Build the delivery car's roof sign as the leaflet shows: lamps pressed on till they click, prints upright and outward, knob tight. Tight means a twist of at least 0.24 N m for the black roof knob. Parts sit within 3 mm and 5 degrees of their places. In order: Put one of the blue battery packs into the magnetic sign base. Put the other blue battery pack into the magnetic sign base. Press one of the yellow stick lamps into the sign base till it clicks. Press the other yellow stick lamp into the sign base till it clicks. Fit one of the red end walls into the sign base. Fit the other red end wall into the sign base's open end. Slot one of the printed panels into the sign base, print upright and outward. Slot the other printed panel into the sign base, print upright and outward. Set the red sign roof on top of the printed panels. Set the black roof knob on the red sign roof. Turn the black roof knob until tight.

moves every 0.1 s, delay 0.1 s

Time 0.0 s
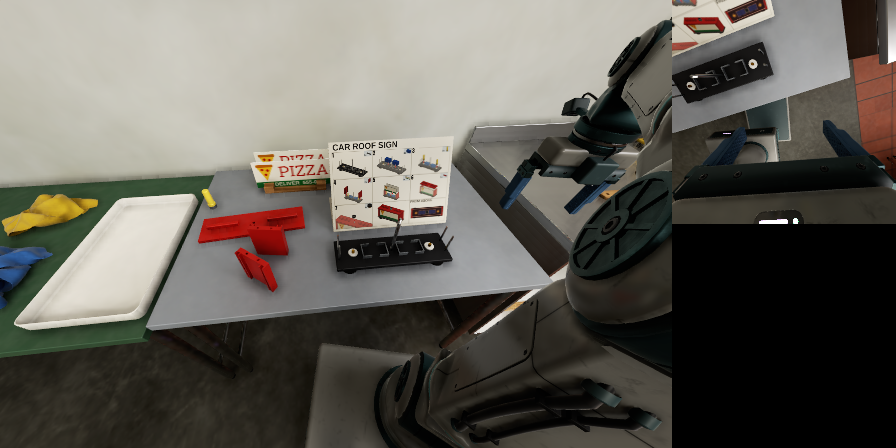C547 R596570327500600500599500487110e541516258

hold
R500498500
R500494500e500494500
R500488500e500487500
R500482500e500481500
R500478500e500479500
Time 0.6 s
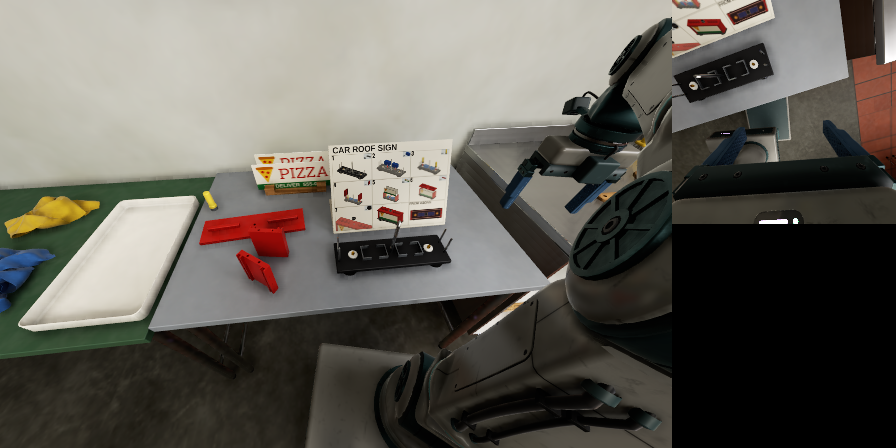C547 R596570327500600500599500487110e541517258

R500473500e500479500
R500475500e500480500
R500479500e500480500
R500482500e500479500
R500479500e500479500
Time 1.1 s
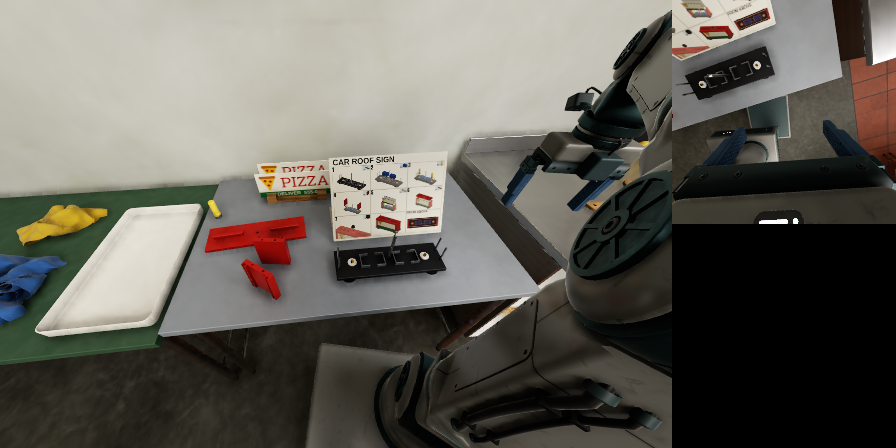C547 R596569327500600500599500487110e541516258

R500479500e500479500
R500479500e500479500
R500480500e500479500
R500480500e500479500
R500479500e500479500
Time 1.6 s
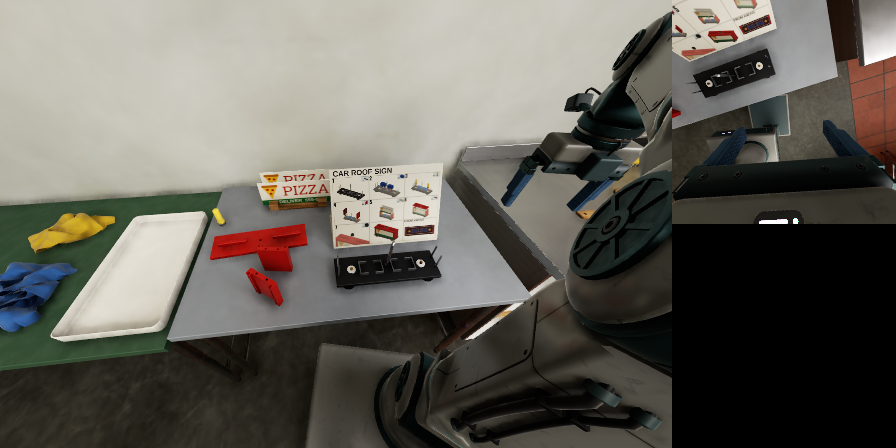C547 R596569327500600500599500487110e541516258

R500479500e500479500
R500479500e500479500
R500479500e500479500
R500480500e500479500
R500483500e500479500
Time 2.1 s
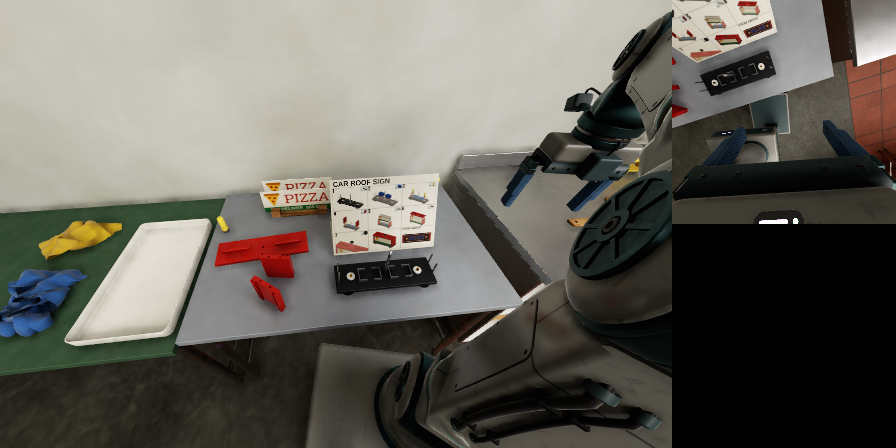C547 R596569327500600500599500487110e541517258

R500489500e500482500
R501495500
hold
hold
hold
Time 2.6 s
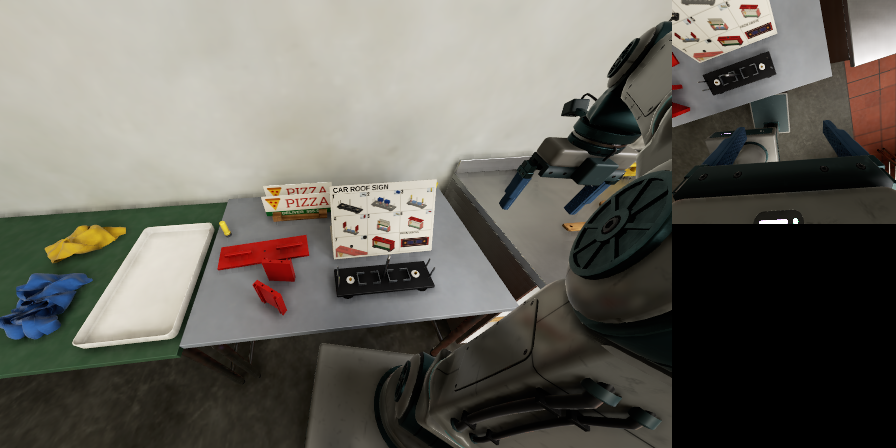C547 R596571327500600500599500487110e541516258

hold
R500504509500499500460
R500510520500498500460
R501518535500496500460
R502524547500495500500
R503528554500494500467
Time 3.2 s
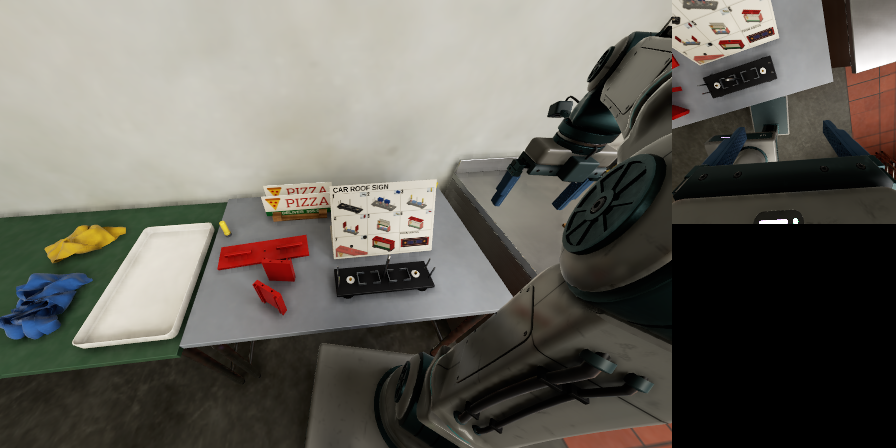C547 R596575335500600500600500490101e544516264

R502530557501494500500
R502530557501494500500
R502529557501494500500
R503529557501494500500
R502529557501494500500
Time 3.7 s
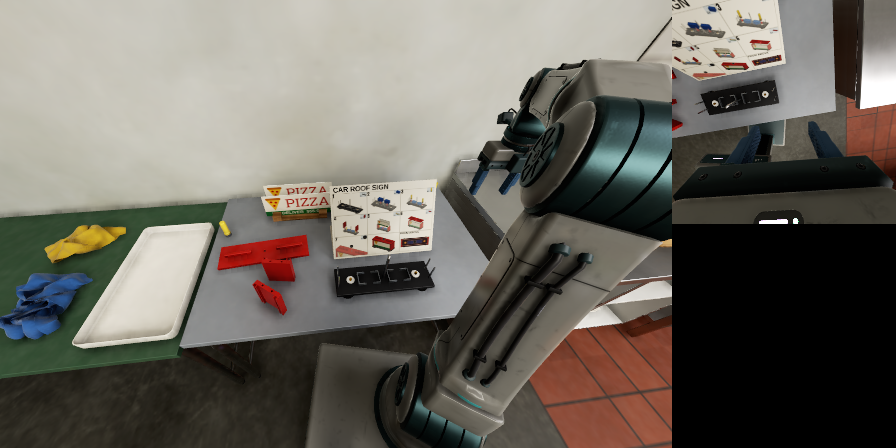C547 R598592368499600499600501503068e556525294

R502529557501494499500
R502530557501494499500
R502529556501494500500
R503527552501495500500
R503520539501496500500
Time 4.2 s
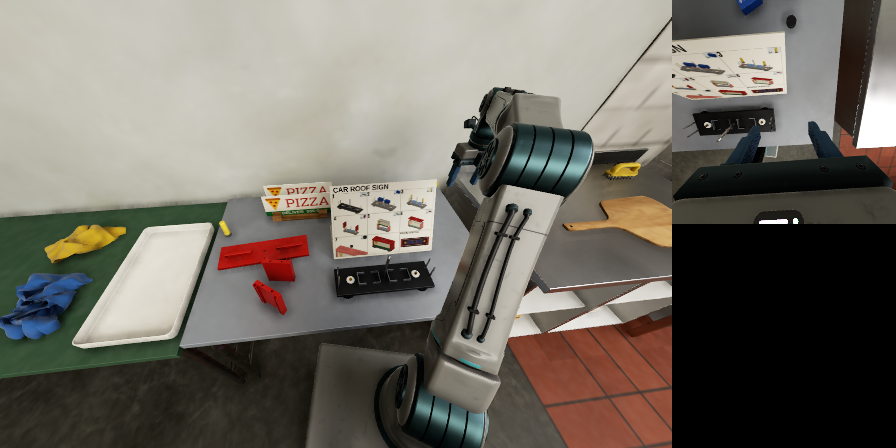C547 R599607395500600499599500513068e563540315

R501513526501497500500
R500505512
R500501504
hold
hold
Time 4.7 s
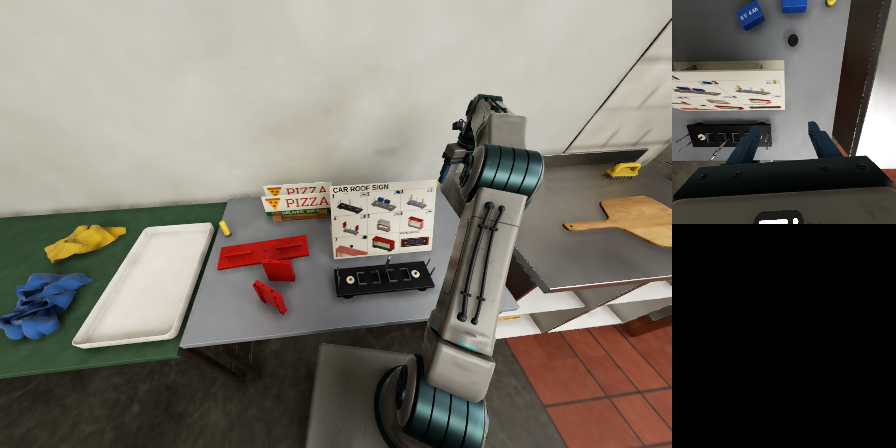C547 R599613408500600500599500517068e566552326

R501500500 B501500500
B508500504
B520500510
B534501517
B546501523
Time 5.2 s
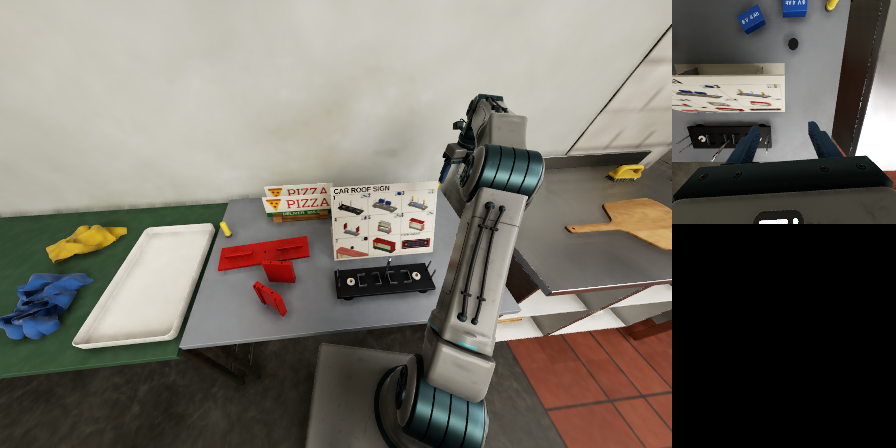C547 R600613408500600501599500517068e566552327

R498501502 B555501526
B559501528
B560502530
B558502529
B551501524
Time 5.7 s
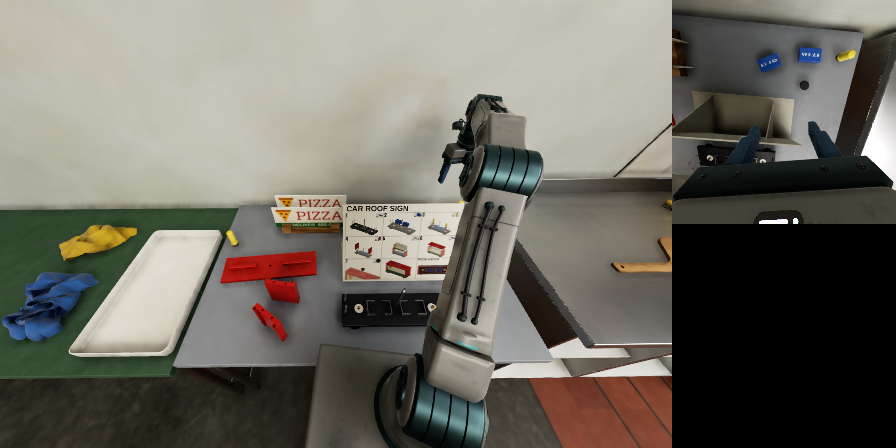C547 R599613408500600500599500517068e565552329

B541501517
R502499497 B528500512
B514500506
hold
hold
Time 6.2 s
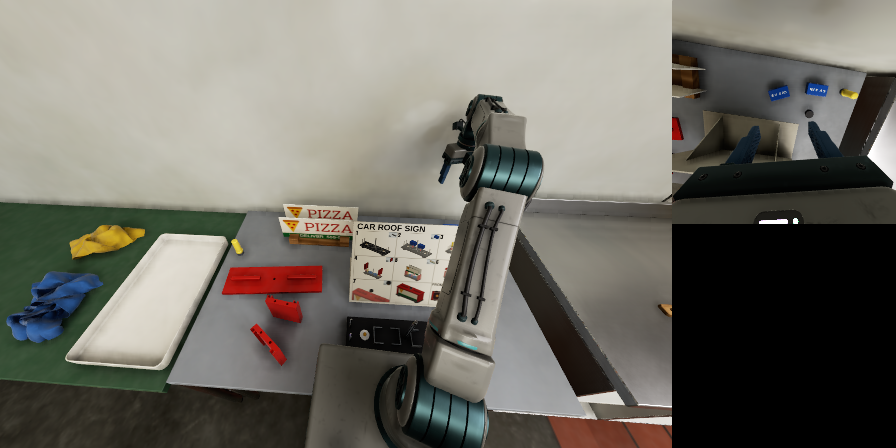C547 R600614407500600500599500517068e566552325

hold
hold
hold
hold
R499507498
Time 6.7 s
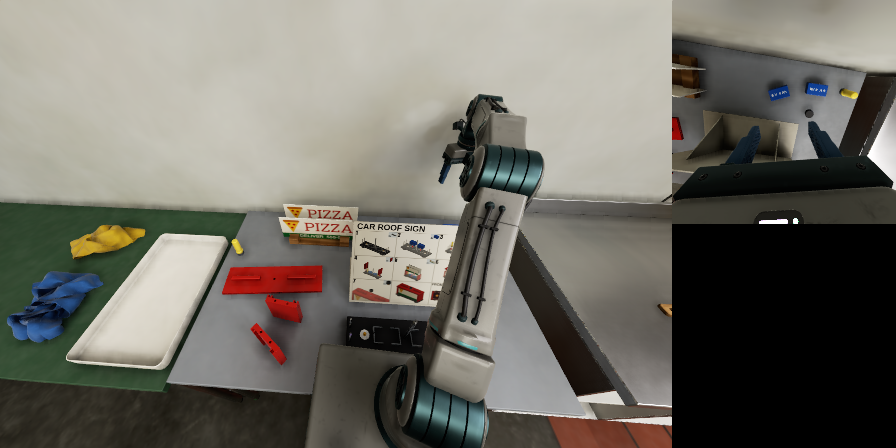C547 R600613408500600500599500517068e566551326

R498515497
R498517496
R498515497
R499510498
hold
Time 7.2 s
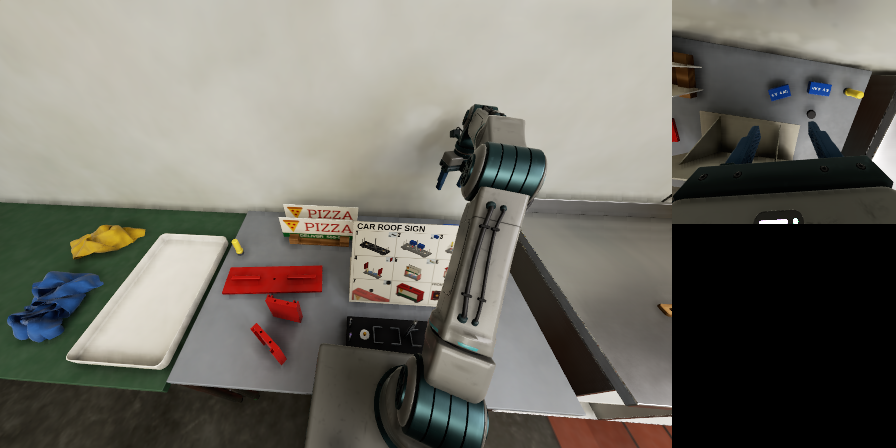C547 R599620406500600500599500517068e566550325

hold
hold
R499506500500493500500
R499515501500486500500
R499528501500476499500
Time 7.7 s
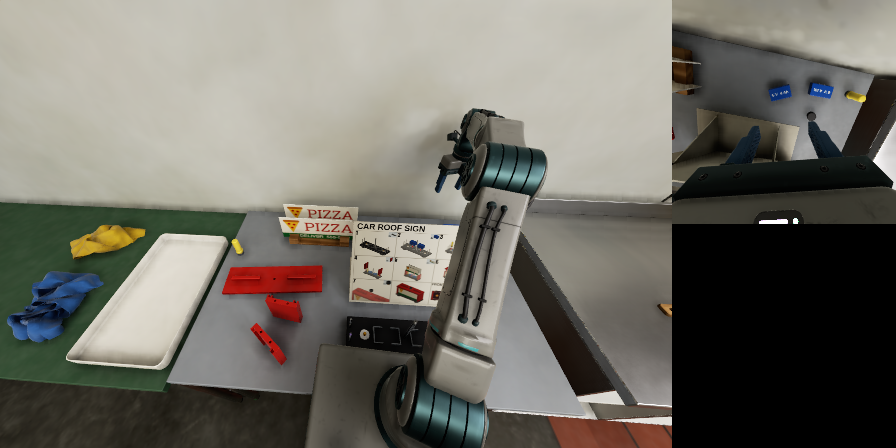C547 R599623406500600500597500524068e566550325

R499537502500467499500
R499543502500461500500
R499546503500458500500
R498546503500457500500
R498546503500458500500
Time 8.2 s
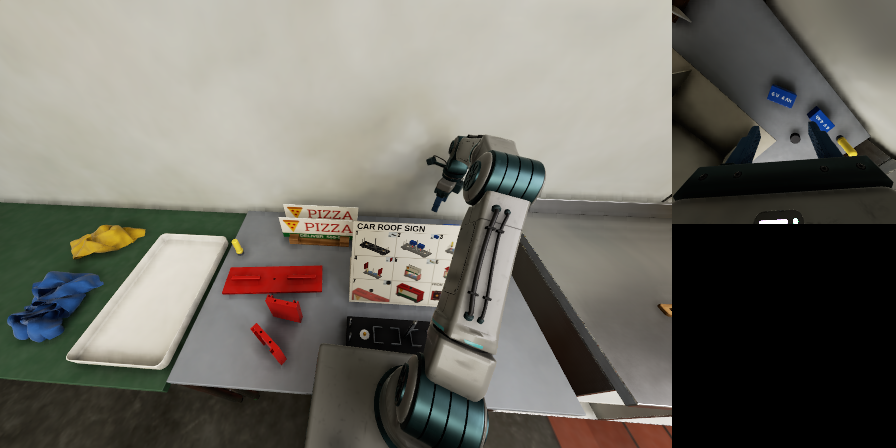C547 R598647407500600500555500584068e572558329

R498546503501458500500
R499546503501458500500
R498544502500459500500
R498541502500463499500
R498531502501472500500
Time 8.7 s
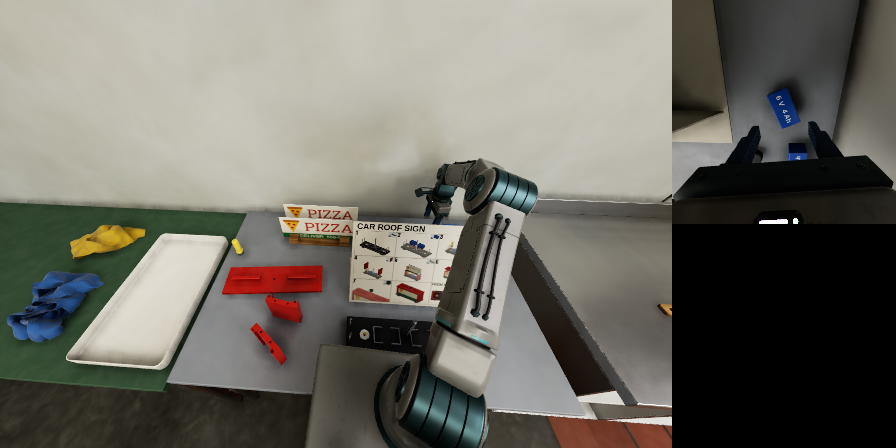C547 R597671409500600500482500598068e579570333

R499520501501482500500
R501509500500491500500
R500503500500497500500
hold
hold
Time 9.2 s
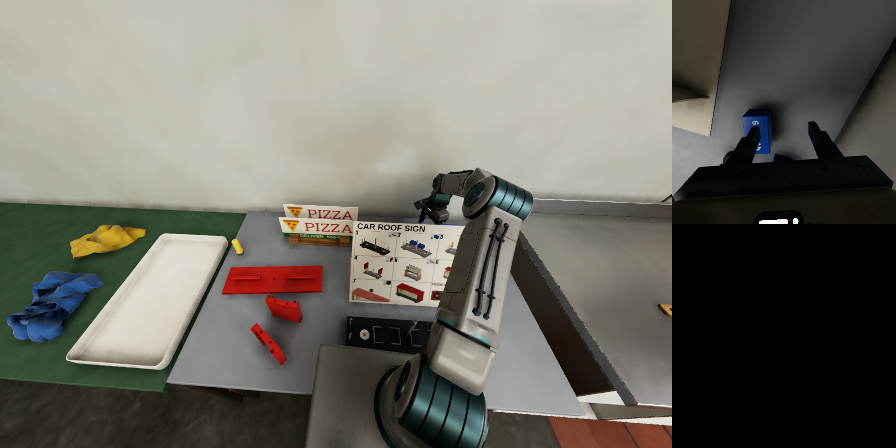C547 R597676409500600500465500594068e581574334

R507501494500502500500
R515503487501503499500
R523506480501504499500
R526509478501505499500
R519517485500504500500
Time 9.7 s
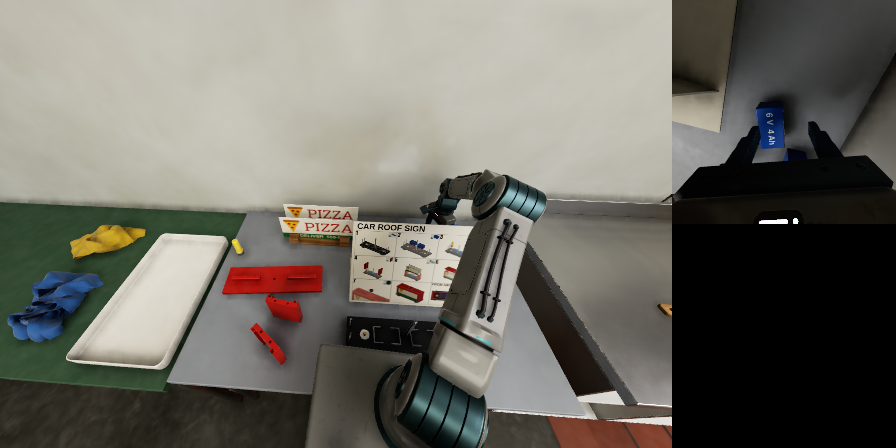C547 R604678403501600501470499595068e584572331

R509522493500502500500
R502521498
R501514499
R501506500
R500502500
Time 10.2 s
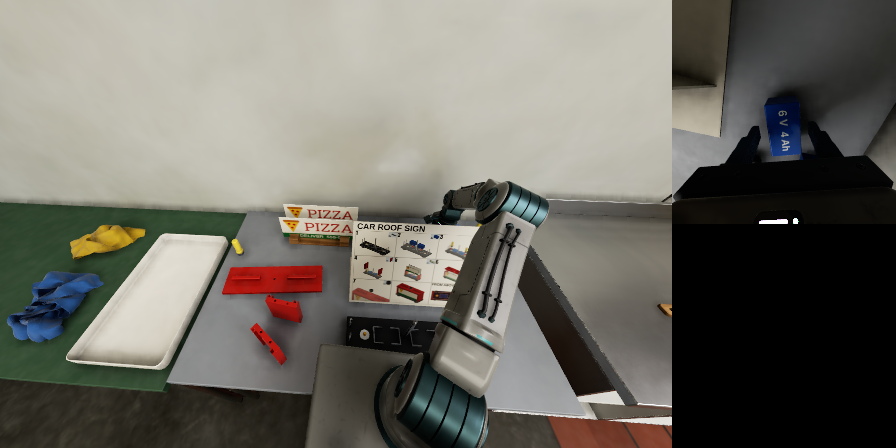C547 R608687400501600501473499596068e587575331

hold
R499500500500500500460
R500500500500500500460
R500500500500500500460
R500500500500500500490
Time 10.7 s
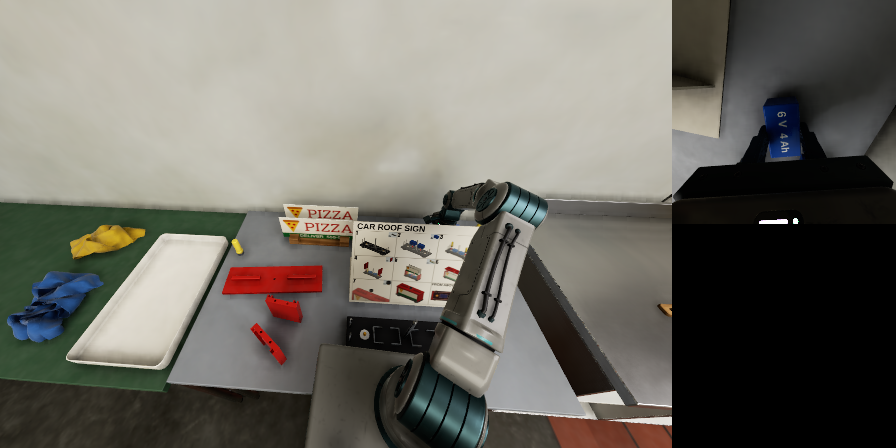C547 R608688400501600501473499596041e587576331

R500500500500500500490
R500500500500500500490
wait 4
R500491498500501500500
R499479496
R498462491500503500500
R497450485500506500500
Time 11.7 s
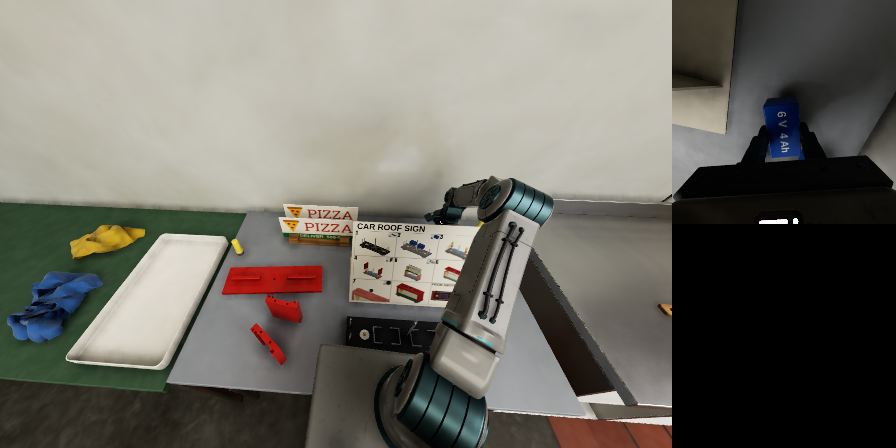C547 R607682398501600501474499597041e587573330

R496442481500507500500
R495440480500507500500
R495440480499507501500
R495440479499507501500
R495440480499507500500
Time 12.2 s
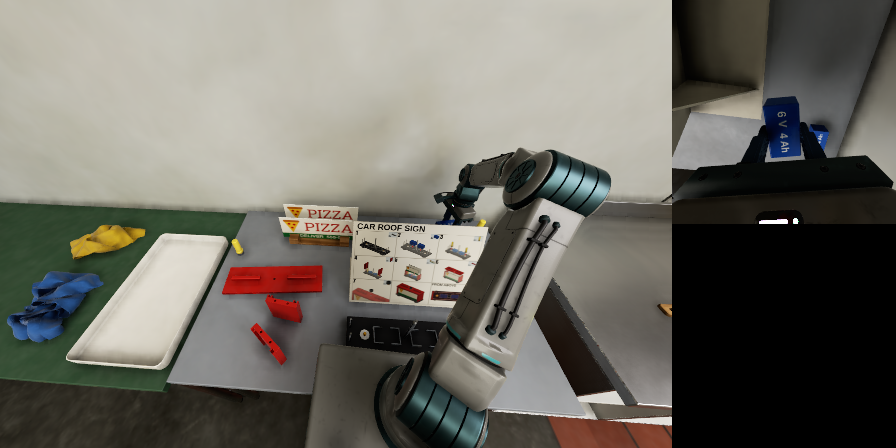C547 R605651388501600501487499599041e581550317

R495440480499507500500
R495440480499507501500
R495441479500507501500
R494444474500508501500
R493450468499509500500
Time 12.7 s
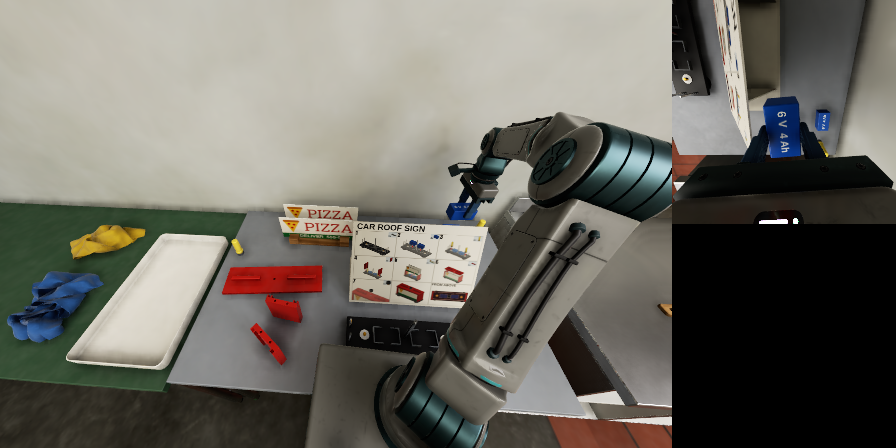C547 R602620377501600501500499600041e572534301

R491466460499510500500
R489486453500510501500
R489508449500509501500
R489524449499509501500
R489534451499508501500
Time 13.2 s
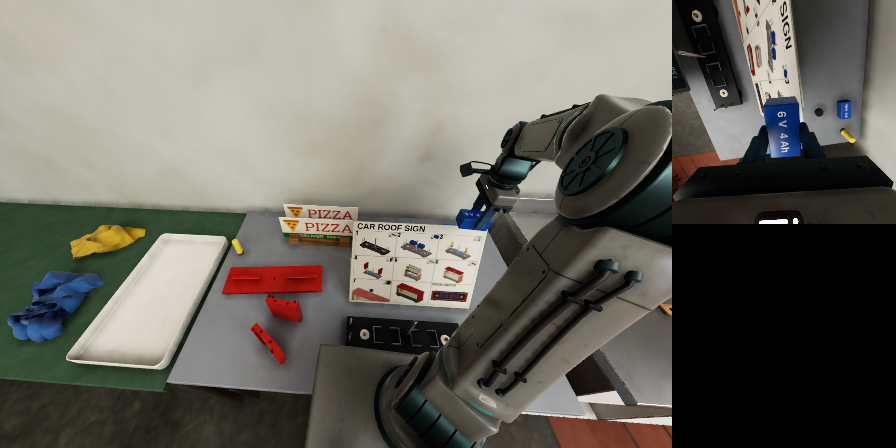C547 R596614351500600500519500598041e558521279

R490537453499507500500
R490537455499507500500
R490535458500507500500
R493526468500505500500
R495516479
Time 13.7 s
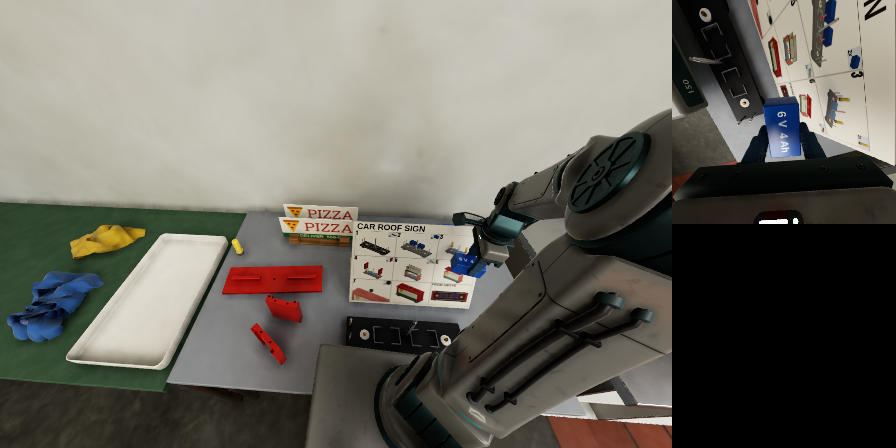C547 R591631330500600500530500595041e553518272

R498508490499501500500
R499502497
R500499500
hold
B499500501
B491500508
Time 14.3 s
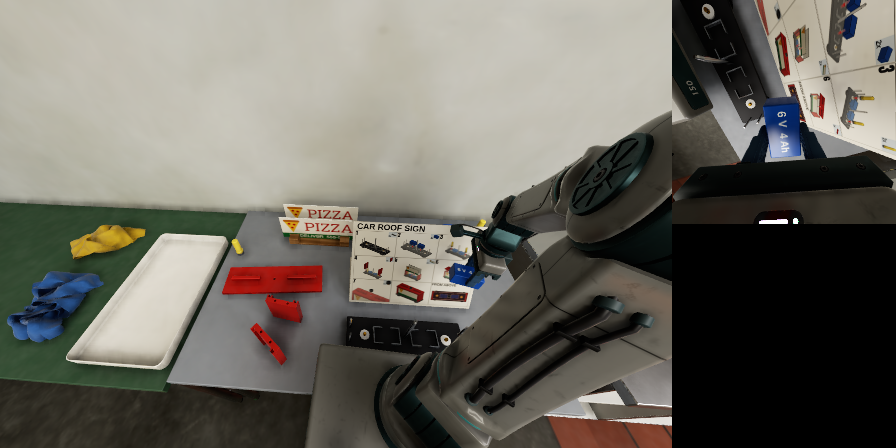C547 R590634326500600499532501595041e552518271

B477500522
B462499537
R498498497501500500500 B451498548
B445497553
B446497551
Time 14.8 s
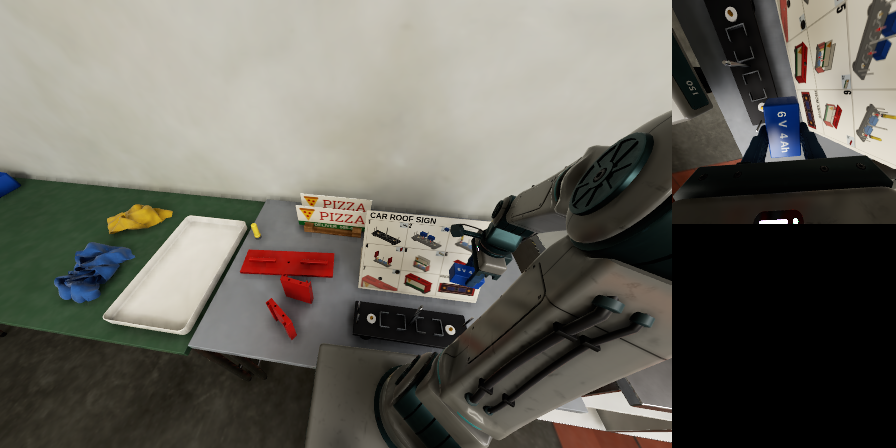C547 R590634326500600499532501595041e552518271

B453498543
B465499531
R501500502 B481500517
R502500502
hold
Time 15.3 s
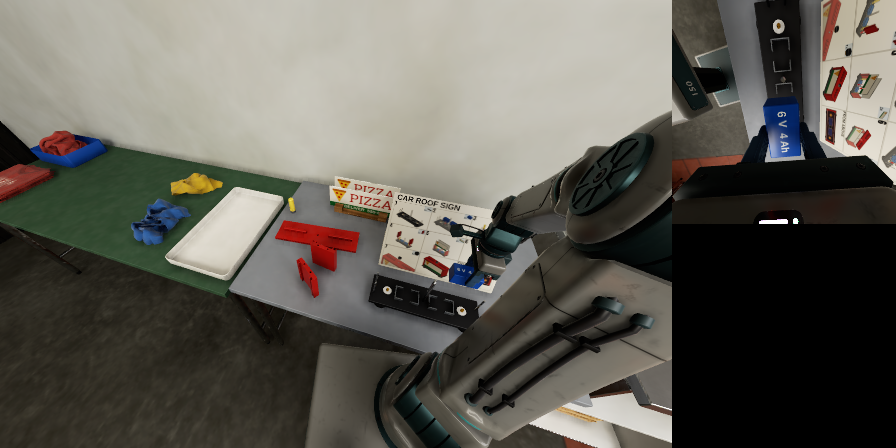C547 R590634327500600500532500595041e552518272

hold
hold
hold
hold
R507507498 B500500500
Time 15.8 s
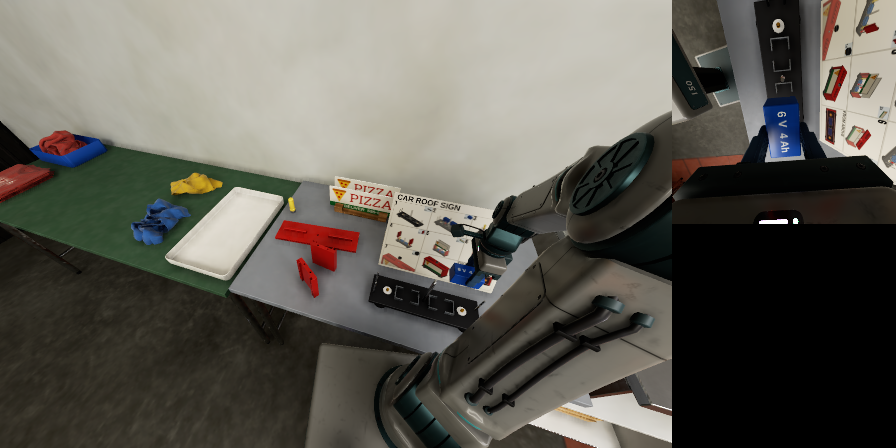C547 R590634326500600500532500595041e552518271

R515517494
R525531491
R529542490
R520549493
R504551498
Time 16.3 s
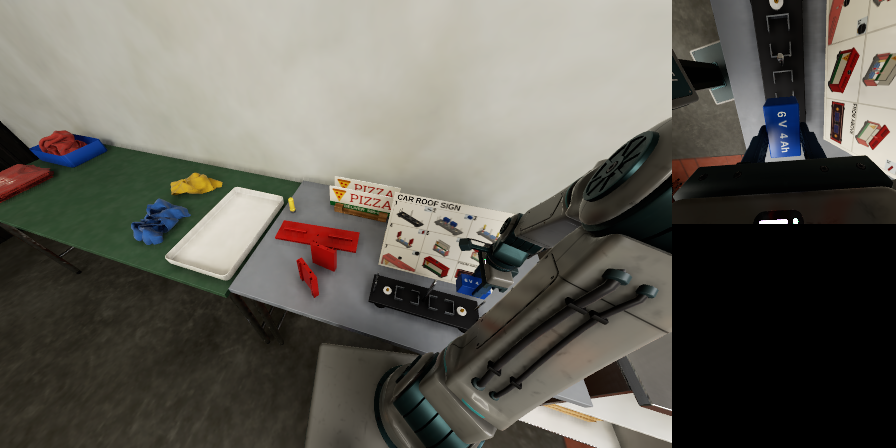C547 R600647323500600499532501595041e563522278

R484549505
R472544509
R472533509
R480521506
R490510502
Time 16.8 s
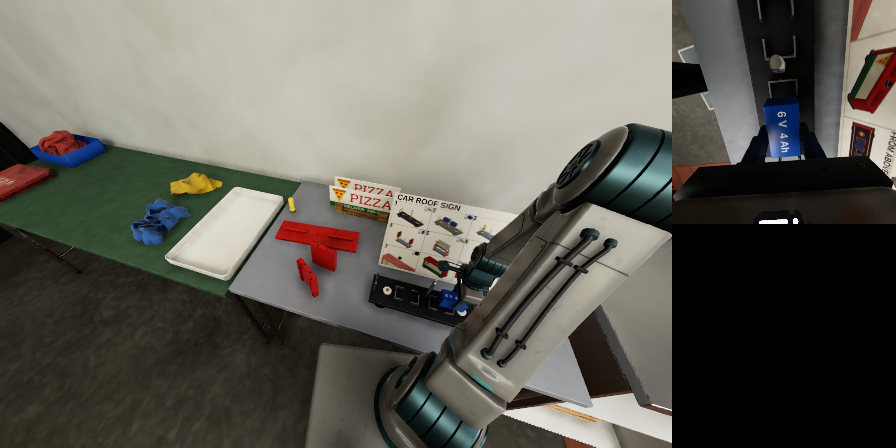C547 R593672325500600499532501595041e574532295

hold
hold
hold
R499500502
R499502503501500501500
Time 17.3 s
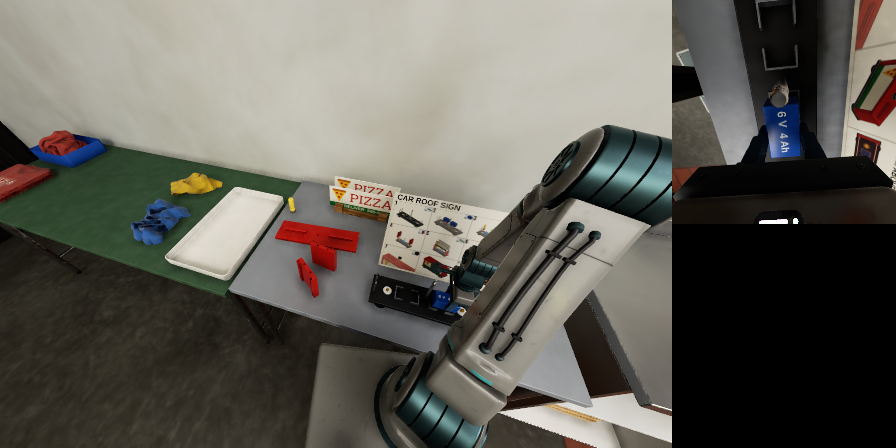C547 R590674326500600499532500595041e574533299

R498503504501499501500
R499504503501499501500
R499504501
R500504499
R500505499
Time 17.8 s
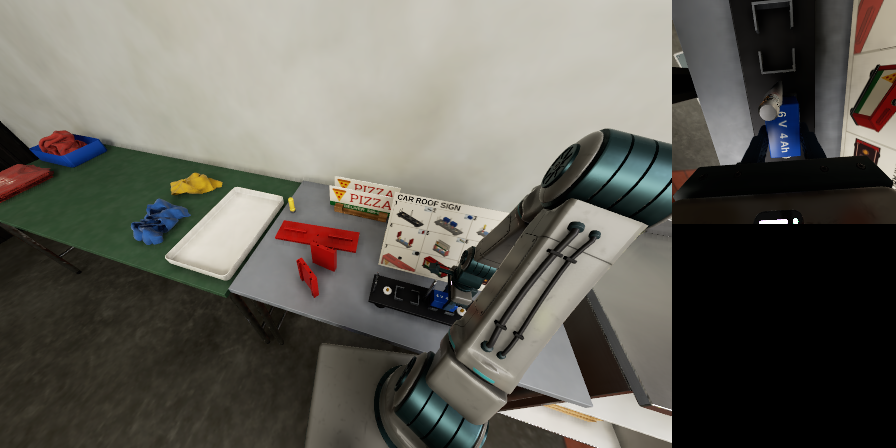C547 R590677327499600501531500595041e576535300

R500505500
R500505500
R500505500
R500498500
hold
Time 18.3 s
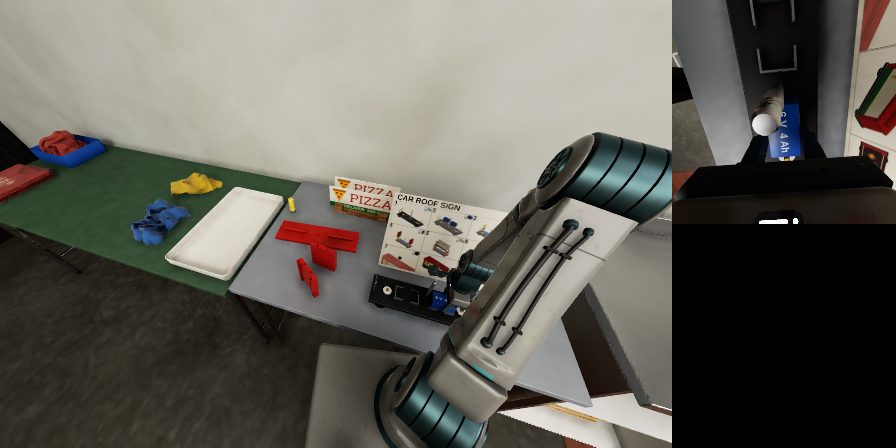C547 R590680327499600501531500595041e578537302

hold
hold
hold
hold
R499493500
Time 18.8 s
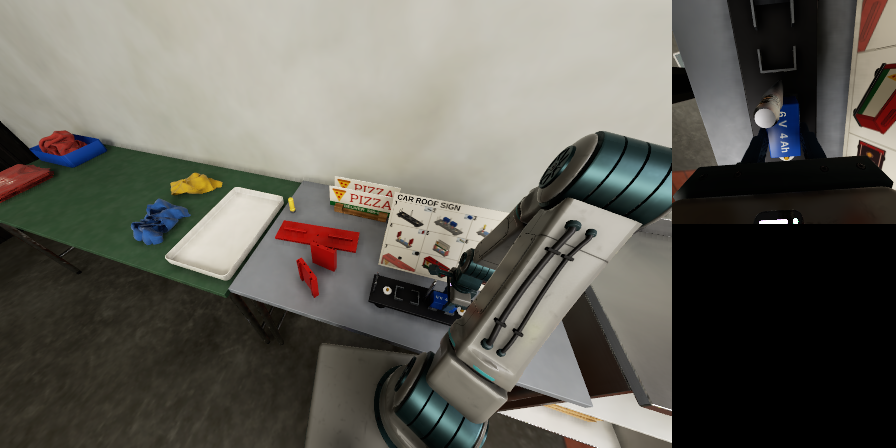C547 R590679327499600501531500595041e577536301

R499489500
R500491499
hold
hold
hold
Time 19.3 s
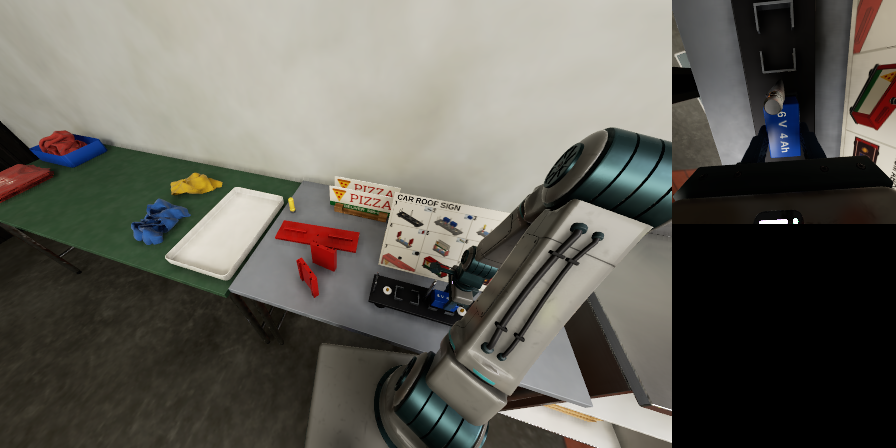C547 R590676327499600501531500595041e576534299

hold
R500500500
R500502500
R500503500
R500504500
R500505500
